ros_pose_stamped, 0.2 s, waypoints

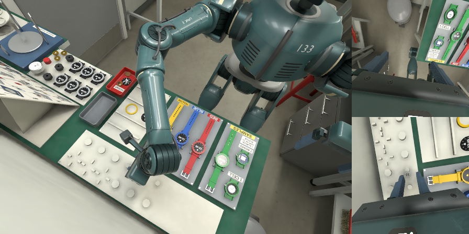R 599 -201 47, 6 -42 -91, -99 -10 -2, 31. L 343 232 179, 0 0 -100, 0 -100 0, 110. Base. Camera 676 -68 622, -44 -17 -88, -51 85 9
right_pose: {position: {x: 0.5986, y: -0.2012, z: 0.0471}, orientation: {x: 0.723, y: -0.656, z: 0.167, w: 0.139}}
right_gripper: {position: 0.0309}
left_pose: {position: {x: 0.3429, y: 0.2318, z: 0.1790}, orientation: {x: -1.000, y: 0.000, z: 0.000, w: 0.000}}
left_gripper: {position: 0.1100}
base: {forward: 0.0000, left: 0.0000, turn_left: 0.000}

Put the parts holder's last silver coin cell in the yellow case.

right_pose: {position: {x: 0.6138, y: -0.2037, z: 0.0241}, orientation: {x: 0.661, y: -0.727, z: 0.119, w: 0.141}}
left_pose: {position: {x: 0.3433, y: 0.2314, z: 0.1783}, orientation: {x: -1.000, y: 0.000, z: 0.000, w: 0.000}}
base: {forward: -0.0002, left: 0.0003, turn_left: 0.000}
